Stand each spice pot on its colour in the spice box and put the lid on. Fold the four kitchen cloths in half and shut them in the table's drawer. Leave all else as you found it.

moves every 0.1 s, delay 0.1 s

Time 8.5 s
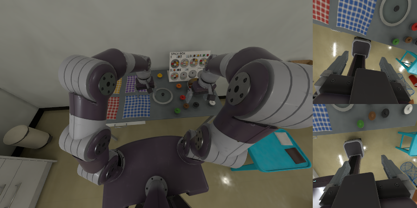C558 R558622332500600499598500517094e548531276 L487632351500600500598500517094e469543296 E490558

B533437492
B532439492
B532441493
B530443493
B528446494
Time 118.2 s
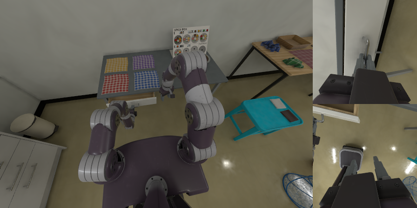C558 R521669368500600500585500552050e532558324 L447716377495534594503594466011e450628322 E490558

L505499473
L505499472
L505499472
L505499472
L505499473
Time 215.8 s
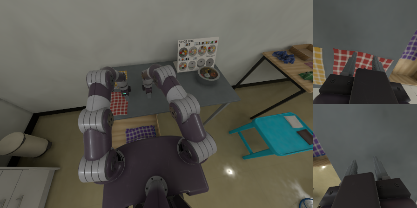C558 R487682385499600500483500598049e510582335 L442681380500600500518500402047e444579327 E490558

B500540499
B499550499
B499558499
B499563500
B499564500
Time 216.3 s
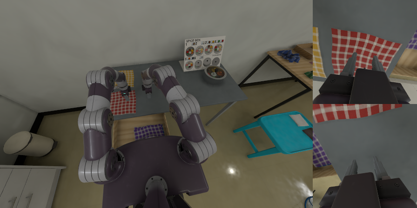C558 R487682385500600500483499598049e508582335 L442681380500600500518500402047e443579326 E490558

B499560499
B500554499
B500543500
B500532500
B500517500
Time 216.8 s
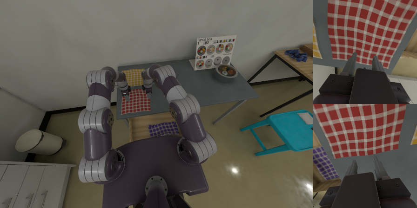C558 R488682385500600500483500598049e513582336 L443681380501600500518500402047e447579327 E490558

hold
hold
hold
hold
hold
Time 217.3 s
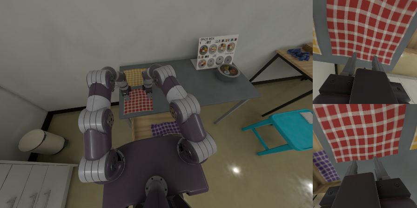C558 R487682385499600500483500598049e511582336 L442681380500600500518500402047e446579327 E490558

hold
hold
hold
R500503499 L500503499
R499507499 L498507499
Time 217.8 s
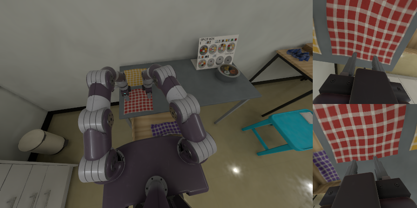C558 R487682385500600500483499598049e512582336 L442681380500600500518500402047e446580327 E490558

R498512499 L496512500
R497516499 L496516501
R497518499 L496518501501500500500
R498519499500499500500 L496518500
R499517499 L498517499
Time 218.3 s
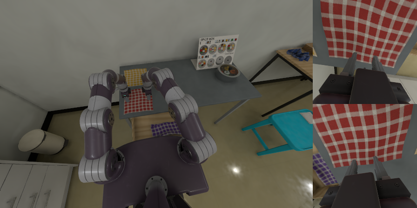C558 R486690385500600500482500598049e510589337 L440689381500600501517501402047e445586329 E490558

R499514499 L500514499
R500510499 L501511499
R501507499 L500507499
R501503499 L500503499
R501502499500500500497
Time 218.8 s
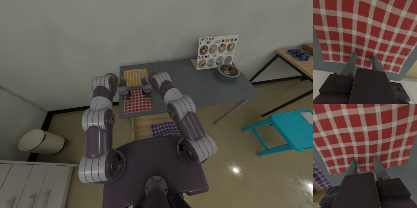C558 R485696386500600500482500598049e509594339 L440695381500600501518501402047e445590331 E490558

R501502499500500500496
hold
hold
hold
R501502500501500500495 L500502499500500501493
hold
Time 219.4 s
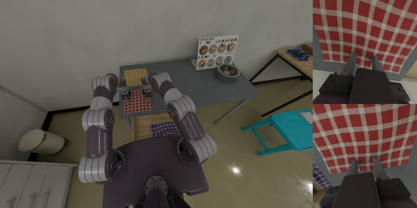C558 R485696386500600500482500598042e509594339 L440695382500600501518501402045e445590331 E490558

hold
hold
R500502501500500500493 L500502499500500500494
hold
hold
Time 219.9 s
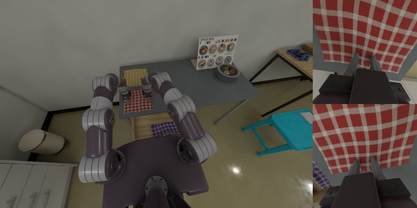C558 R485696386500600499482501598035e509594339 L440695382499600501518501402036e445591331 E490558

R500502500501500501500
R500502500501500501495 L500502499500500500493
hold
hold
hold
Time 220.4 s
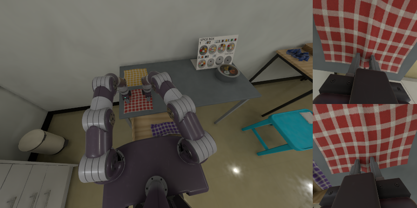C558 R485696386500600500482500598031e509594339 L439695382499600501518501402030e445591331 E490558

R501502500500500500493 L500503500500500500494
hold
hold
hold
R500502500501500500494 L500503499501500500493
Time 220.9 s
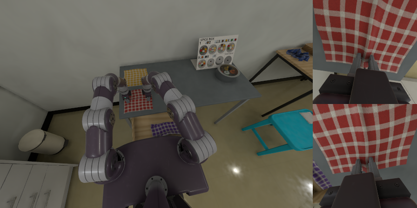C558 R485696386500600499482501598024e509594339 L440695382500600501518501402025e445591331 E490558

hold
L500503499500500500500
hold
R501503500500500501493 L500503499500500500494
hold
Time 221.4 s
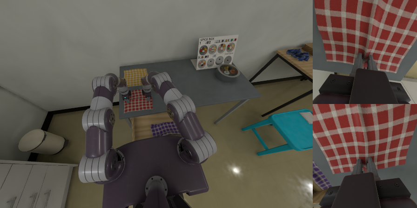C558 R485696386500600500482500598014e509594339 L439695382500600501518501402014e445591331 E490558

hold
hold
R501503500500500500495 L500503499500500500495
hold
R501503499
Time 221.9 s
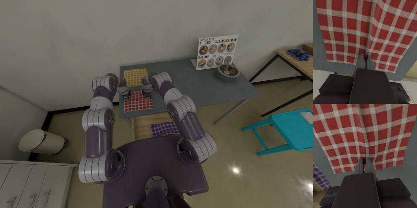C558 R485696386499600500482500598011e509594339 L440695382500600501518501402009e445590331 E490558

hold
R501503499500500500495 L500503499500500500497
R501503499500500500495 L500503499500500500497
L500503499500500500503
hold
L500503499500500500495
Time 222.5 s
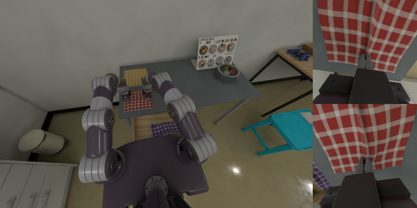C558 R485696386499600500482500598008e509594339 L440695382500600501518501402004e445590331 E490558

hold
hold
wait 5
R501497499 L500497499
R502490499 L501490498
R502481498 L501480497
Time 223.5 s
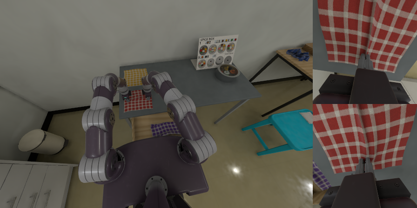C558 R485695386499600500482500598004e510592338 L440694381500600501518501402002e445589330 E490558

R503473497 L502472495499500500500
R503468495 L503468493
R503468494 L503468492
R504469492 L504468491
R505470489 L505469489
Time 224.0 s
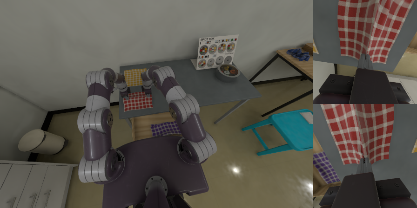C558 R486681384499600500482499598003e512579334 L441680378500600501518501402002e446576325 E490558

R506470488 L505469488
R506471487 L505470487
R507473486 L506472486
R509476485 L508475484
R513484482 L512483481
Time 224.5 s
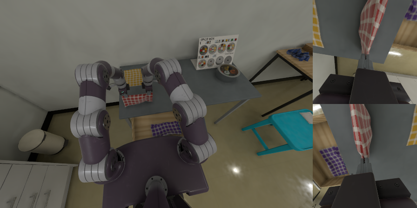C558 R489666377499600500482499598003e515565327 L444665372500600501518501402002e448563318 E490558

R516491478 L516490478
R519496475 L519495475
R520498475 L520497473
R521498474 L520498473
R520498474 L520498474
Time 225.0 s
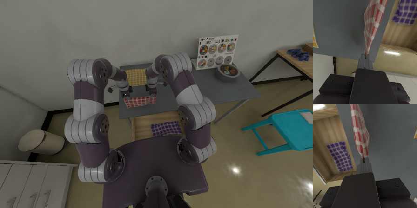C558 R498663366499600500482500598003e521556320 L453662360500600501518501402002e453555311 E490558

R520499474 L519499474
R519501475 L519501474
R518506477 L517506475
R516512479500500499500 L515512478
R513519481 L513519480
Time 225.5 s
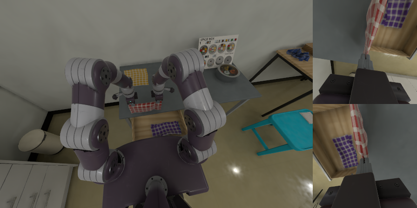C558 R507664354499600500482500598003e525552315 L462663348500600501518501402002e458552306 E490558

R512523482 L511523482
R511525484 L510525483
R510526486 L509526484
R507527489 L506528488
R504528492 L503529492
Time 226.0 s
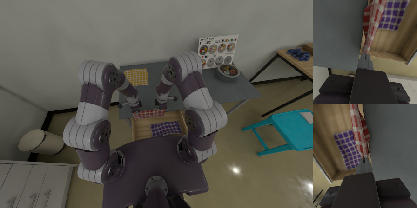C558 R513677345499600500482500598003e524558319 L468676340500600500518500402002e462558310 E490558

R502526496 L501527495
R501523498 L500524497
R500518499 L500518498
R500513498 L500512498
R500506499 L499506498
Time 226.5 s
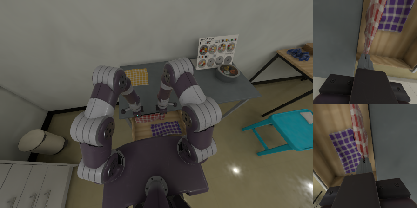C558 R514690344499600500482500598003e522566325 L469689338500600500518500402002e464566316 E490558

hold
hold
hold
hold
hold
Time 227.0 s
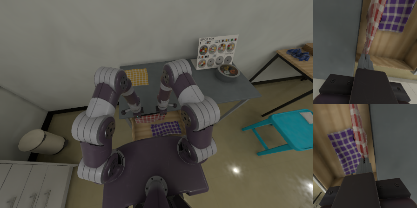C558 R514691344499600500482500598003e522567325 L468690338500600500518500402002e464567316 E490558

hold
hold
hold
hold
hold
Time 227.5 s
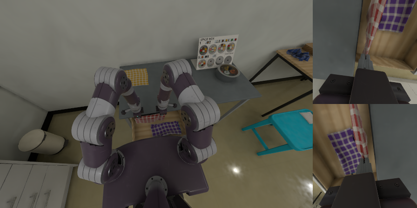C558 R514691344499600500482500598003e522567325 L468690338500600500518500402002e464567316 E490558

hold
hold
hold
hold
hold
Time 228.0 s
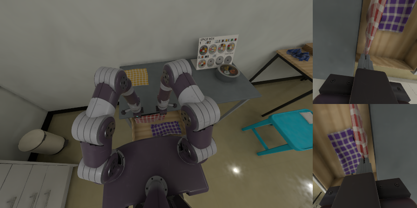C558 R514691344499600500482500598003e522567325 L468690338500600500518500402002e464567316 E490558

hold
hold
R500502499 L500503499
R501505499 L500506498
R501509498 L500510497
R501511496 L500512496
